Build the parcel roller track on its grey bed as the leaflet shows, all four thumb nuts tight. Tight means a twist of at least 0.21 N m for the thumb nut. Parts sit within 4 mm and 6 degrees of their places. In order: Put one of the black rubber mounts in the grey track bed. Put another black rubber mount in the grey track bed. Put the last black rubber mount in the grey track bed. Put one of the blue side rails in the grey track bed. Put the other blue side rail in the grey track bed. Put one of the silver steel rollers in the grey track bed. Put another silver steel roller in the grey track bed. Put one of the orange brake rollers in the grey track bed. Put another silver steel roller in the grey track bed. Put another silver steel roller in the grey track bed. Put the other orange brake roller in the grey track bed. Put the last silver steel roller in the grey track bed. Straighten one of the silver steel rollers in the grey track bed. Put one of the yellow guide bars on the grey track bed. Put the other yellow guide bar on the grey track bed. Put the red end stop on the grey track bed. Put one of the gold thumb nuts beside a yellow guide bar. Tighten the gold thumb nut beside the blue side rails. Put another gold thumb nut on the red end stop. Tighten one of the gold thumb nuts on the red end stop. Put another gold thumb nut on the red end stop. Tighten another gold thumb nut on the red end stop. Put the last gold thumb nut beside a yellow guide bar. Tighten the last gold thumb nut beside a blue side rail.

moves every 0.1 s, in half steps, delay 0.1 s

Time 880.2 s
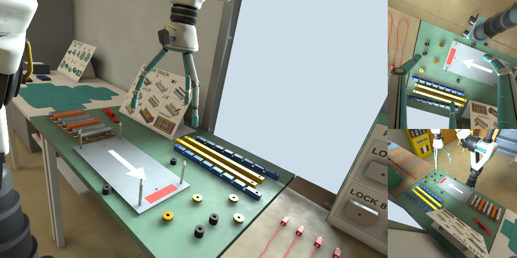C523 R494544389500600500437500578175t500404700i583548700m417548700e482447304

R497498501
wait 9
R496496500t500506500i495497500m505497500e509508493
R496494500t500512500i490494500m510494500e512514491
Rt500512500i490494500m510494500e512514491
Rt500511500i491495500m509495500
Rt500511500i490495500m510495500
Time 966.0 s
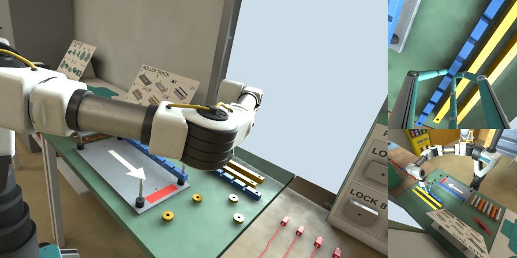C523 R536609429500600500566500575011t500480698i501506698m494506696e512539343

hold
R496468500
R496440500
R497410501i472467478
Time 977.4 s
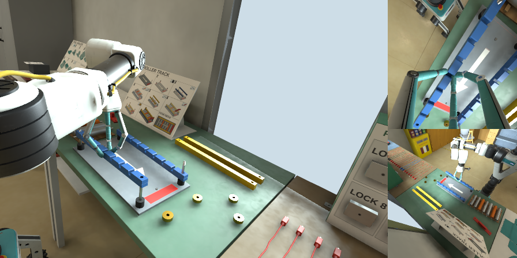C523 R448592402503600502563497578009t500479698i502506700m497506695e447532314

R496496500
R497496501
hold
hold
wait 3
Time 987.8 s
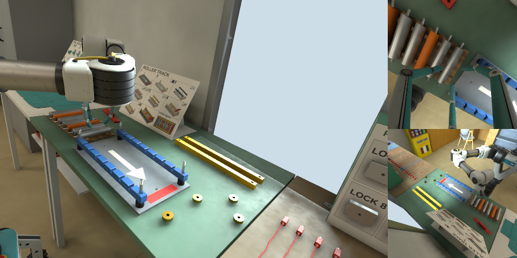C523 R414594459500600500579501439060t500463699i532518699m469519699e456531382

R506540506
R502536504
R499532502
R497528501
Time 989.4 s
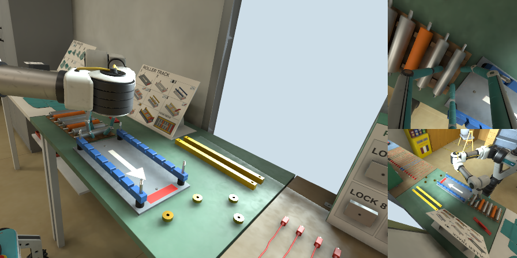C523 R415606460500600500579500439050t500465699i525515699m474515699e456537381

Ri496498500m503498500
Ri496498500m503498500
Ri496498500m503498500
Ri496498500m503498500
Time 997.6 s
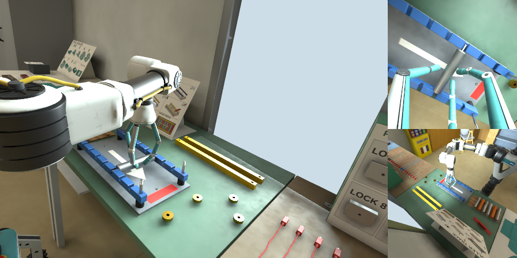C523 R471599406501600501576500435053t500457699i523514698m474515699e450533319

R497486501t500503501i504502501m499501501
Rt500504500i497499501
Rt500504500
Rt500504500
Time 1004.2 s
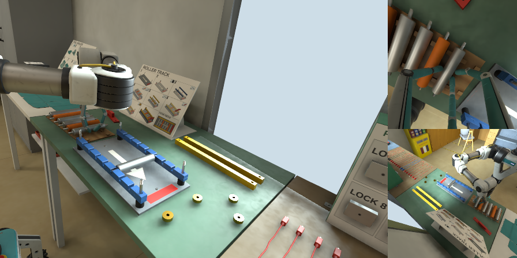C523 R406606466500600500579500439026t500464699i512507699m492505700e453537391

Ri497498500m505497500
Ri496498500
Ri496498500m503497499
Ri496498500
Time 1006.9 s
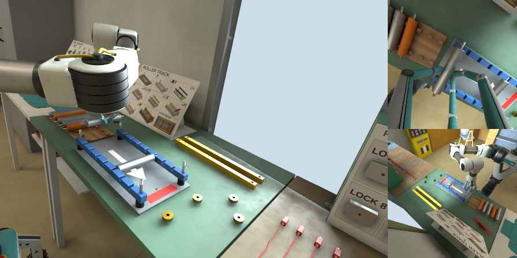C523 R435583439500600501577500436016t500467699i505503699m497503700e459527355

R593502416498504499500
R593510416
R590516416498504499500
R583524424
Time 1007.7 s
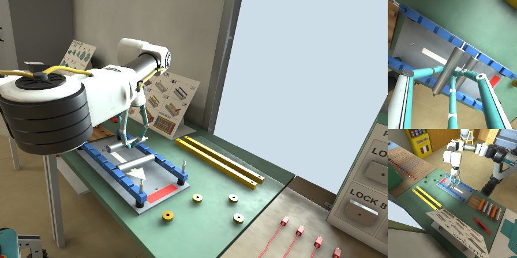C523 R462591414500600501575501434016t500467699i505503699m497503700e453532326

hold
hold
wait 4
R498500499
R499506497497502501500
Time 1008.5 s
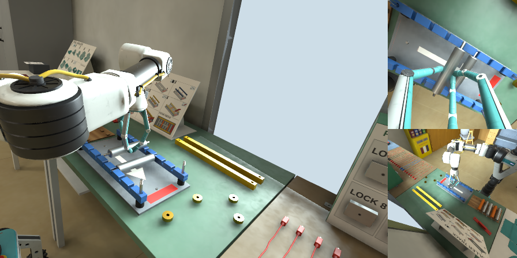C523 R462593413500600500575500434016t500467699i505503699m497503700e453533326

R499512497
R498518499
R497520501
R497522501
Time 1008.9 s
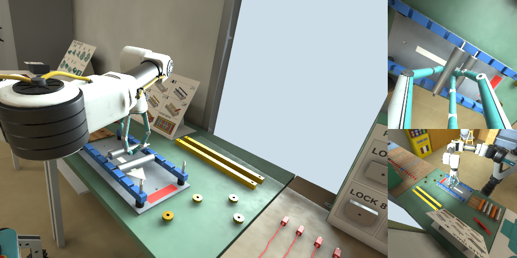C523 R463596413500600499574500433016t500467699i505503699m497503700e453534326

R497520501
R497518501
R497514501e498500492
R497510501
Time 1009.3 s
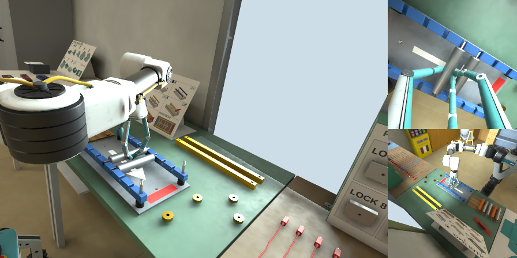C523 R463600413500600499574500433016t500467699i505503699m497503700e453535326

hold
hold
hold
hold
hold
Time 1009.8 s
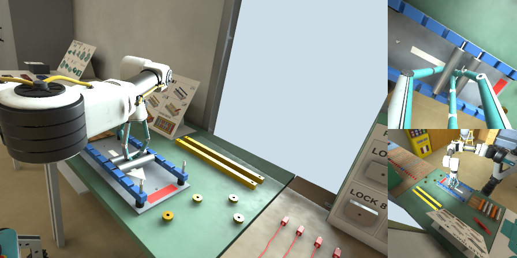C523 R463601413500600499574500433016t500467699i505503699m497503700e453534326

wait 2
R496498500t500509498i489494495m511493495
R495498501t500501500i500500501m500500501
R493496503t500499500i501500500m499500500
Rt500498500i501500500m499500500
R493494503t500498500i501500499m498500499
R493490503t500497500i502500499m498500499
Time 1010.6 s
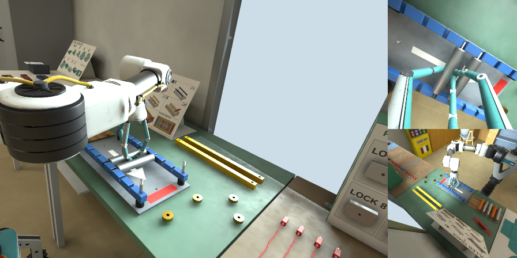C523 R463601413500600499574500433021t500464699i507505700m495505701e453534326

R493486503t500492500i512506499m488505499
R493484503i520510499m481508499
R495484501t500496500i522511499m475511498
R496484500t500501500i510506500m487507499
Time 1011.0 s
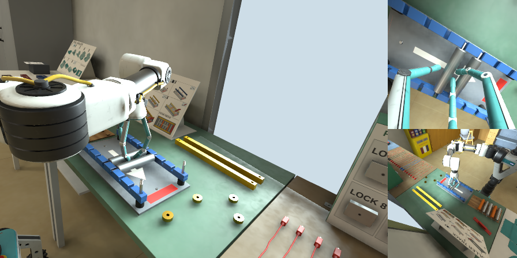C523 R462599414500600499574500433048t500457699i522513699m481511699e453534326

R497486501t500503501i501501501m496502501
Rt500504500m503499501
Rt500505500
R497498501t500505500
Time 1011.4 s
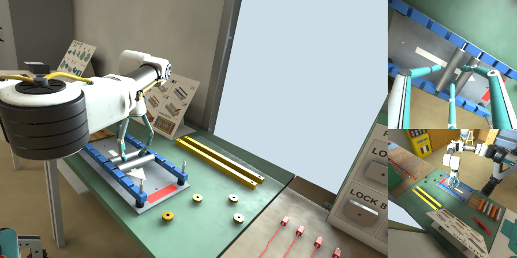C523 R462597414500600499574500433055t500460699i527516700m473515699e453533326

Rt500504500
Rt500504500
R497494501t500498500i505503500m495503500
R497480501
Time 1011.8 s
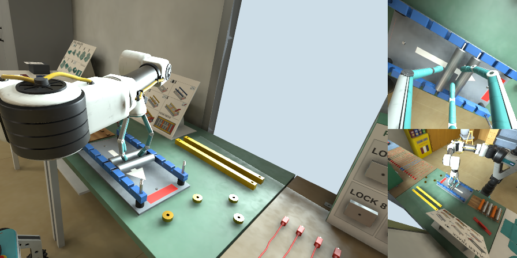C523 R462597414500600499574500433052t500466699i527516700m473516699e453533326

R495462501t500498500
R480458514i502501500m498501500
R463464531
R437476553500498500500
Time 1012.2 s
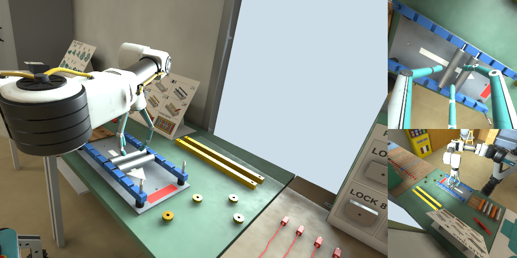C523 R459591416500600499574500433060t500463699i532518700m468518699e454532329

R417482572500496500500
R405488580e518492583
R400490585500496500500e515490591
R399494586
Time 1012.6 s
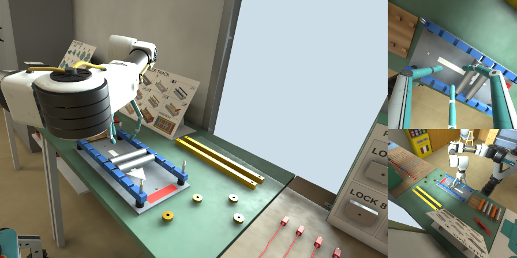C523 R445589430500600499576500434060t500463699i532518700m468518699e458530344

R399496586502496501500
R399500586
R397500585502496501500
R397502585
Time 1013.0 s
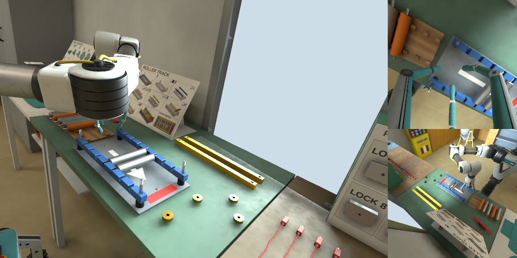C523 R427589446500600500577500436060t500463699i532518700m468518699e459530364

R400504585501496498500
R400506585e476496614
R401508583e469494610
R406510579502498501500
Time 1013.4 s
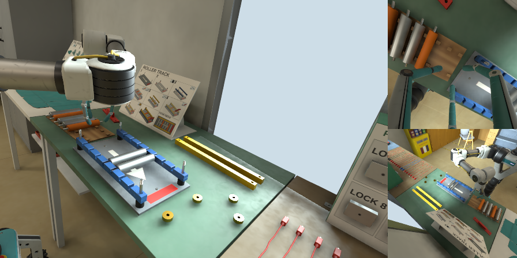C523 R410590461501600499578499437060t500463699i532518700m468518699e455529387

R417512569502496501500
R437516551
R458514535
R477510519
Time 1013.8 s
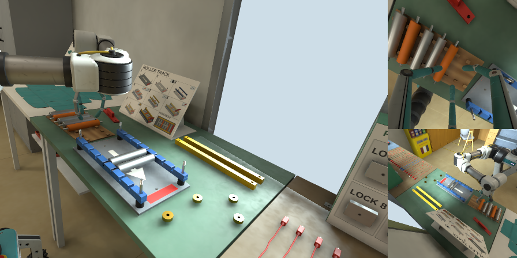C523 R398593472500600499579499439060t500463699i532518700m468518699e449530400

hold
hold
hold
hold
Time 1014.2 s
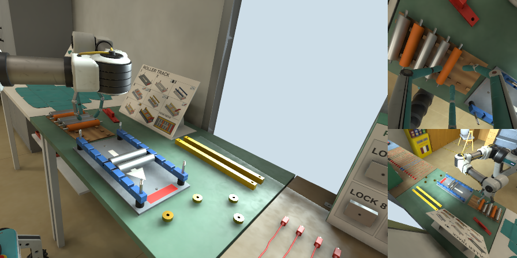C523 R397594473500600500579500439060t500463699i532518700m468518699e449530401

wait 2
R497516501
R497532501
R497540501
R498536499
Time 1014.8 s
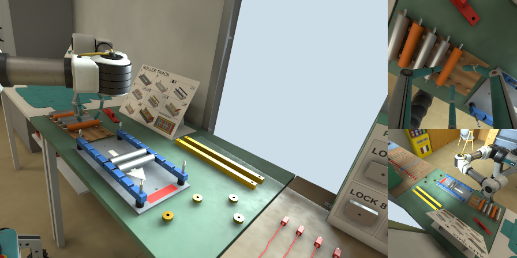C523 R397598473500600500579500439060t500463699i532518700m468518699e449532401

R498530499
R497528501
R497528501
R497526501
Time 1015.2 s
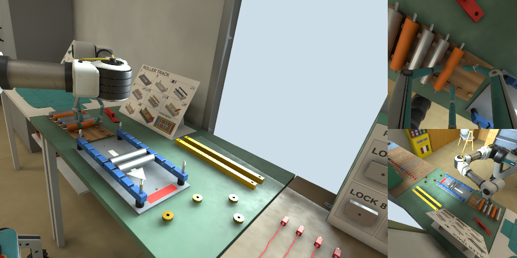C523 R397603473500600500579500439060t500463699i532518700m468518699e449536401

hold
R497506501
Rt500499500
Rt500502500i497498500m502499500
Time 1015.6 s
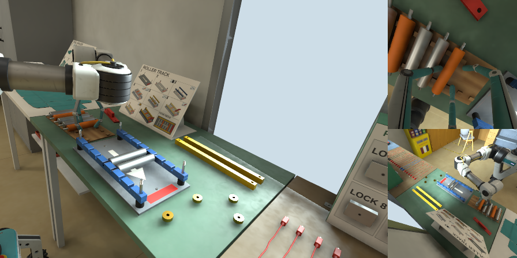C523 R397606473500600500579500439060t500464699i532518700m468518699e449537401

Rt500504500i495497500m504498500
Rt500504500
Rt500499500i495497500m504498500
R498498499t500498500i495497500m504498500
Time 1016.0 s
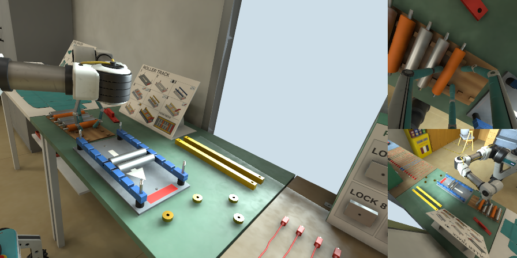C523 R397606473500600500579500439052t500467699i527516700m472516699e449537401

Ri495497500m504498500
Ri495497500m504498500
Ri495497500m504498500
Ri495497500m504498500
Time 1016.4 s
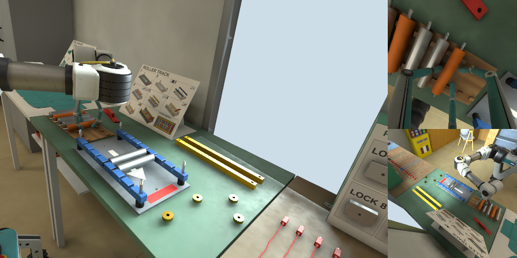C523 R397606473500600500579500439045t500465699i521512700m477514699e449537401

Ri495497500m504498500
Ri495497500m504498500
Ri495497500m504498500
Ri495497500m504497500
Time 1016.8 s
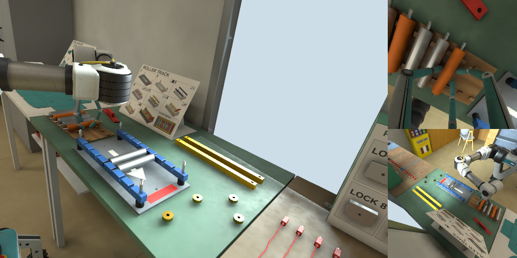C523 R397606473500600500579500439036t500465699i514508700m482511699e449537401

Ri495497500m504497500
Ri495497500m504497500
Ri495497500m504498500
Ri495497500m504498500
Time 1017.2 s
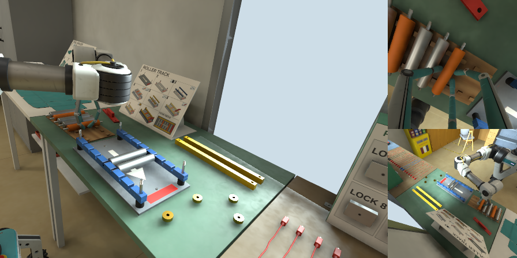C523 R397606473500600500579500439028t500464699i508505700m487508699e449537401

Ri499499499m504498500
Ri500500499m504498500
Rm504498500
Rm504498500
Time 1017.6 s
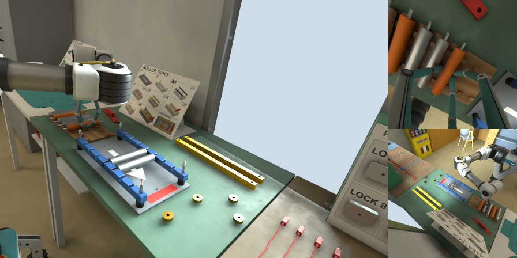C523 R397606473500600500579500439023t500464699i507505699m491505699e449537401

Rm504498500
Rm504497500
Rm504497500
Rt500506499i493495497m507495497
Rt500513497i485491493m514491492
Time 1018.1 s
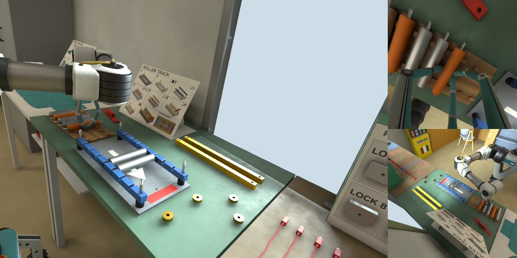C523 R397606473500600500579500439020t500465699i507504699m495504700e449537401

Rt500518496i480488490m519488489
Ri481489491
Ri481489491m519488490
hold
Rm518489491
hold
R497494501
R497478501m519488490
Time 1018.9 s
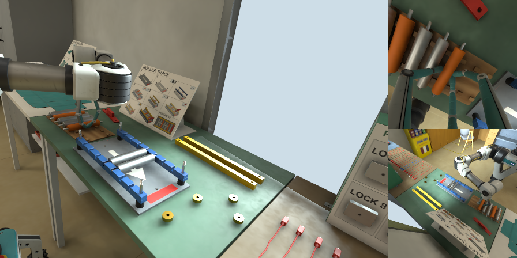C523 R397607473500600500579500439016t500467699i505503698m497503699e449537401

R498456499
R500434496
R506420490
R527418474
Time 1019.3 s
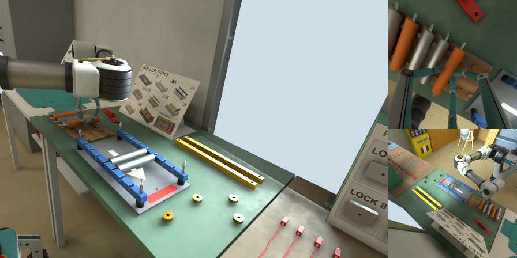C523 R398599473500600500579500439016t500467699i505503698m497503699e449532400

R551426454500502500500
R571440436
R583454424500504500500
R589468418
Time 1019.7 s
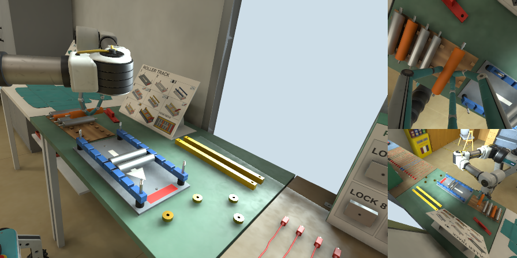C523 R407587464500600501578500438016t500467699i505503698m497503699e455527387

R592478417498504499500
R593486416
R593490419498504499500
R592498417e509504380
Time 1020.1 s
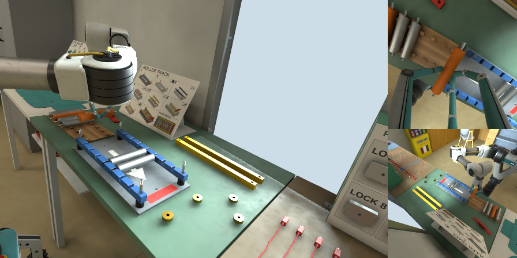C523 R424583449500600501577500436016t500467699i505503698m497503699e458528366

R592504417
R592510417498502499500
R591514419498504499500
R582524426
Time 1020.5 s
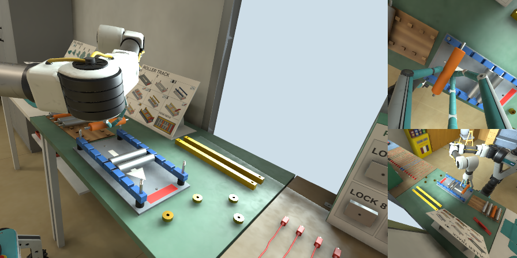C523 R441585433500600500576500435016t500467699i505503698m497503699e458529346

R570532437
R550534455500502500500
R530532474
R512520488
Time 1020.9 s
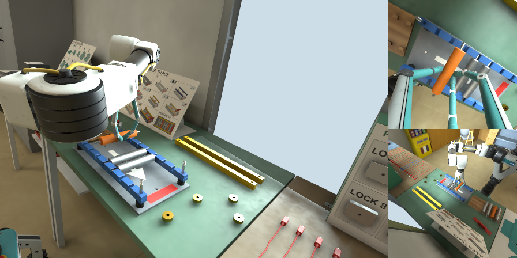C523 R453591422500600500575500434016t500467699i505503698m497503699e456532334

hold
hold
hold
hold
hold
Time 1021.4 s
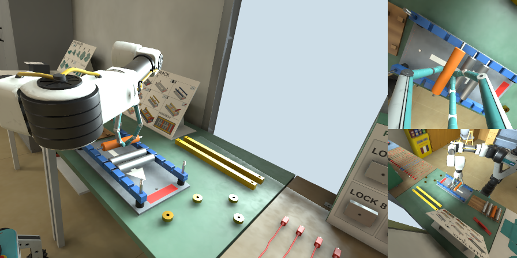C523 R454593421500600500575500434016t500467699i505503698m497503699e455533334

hold
R497500501496500502500
R499506502495502504500
R499514502495502504500
R500518500
R498520499
